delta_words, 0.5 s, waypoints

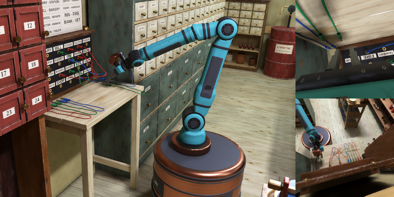R -211 604 1907, -71 64 31, -39 0 -92, 27. Camera 678, 1 36 93, 100 -4 0

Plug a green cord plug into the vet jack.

R right 14 down 35 away 4 tipaway 0
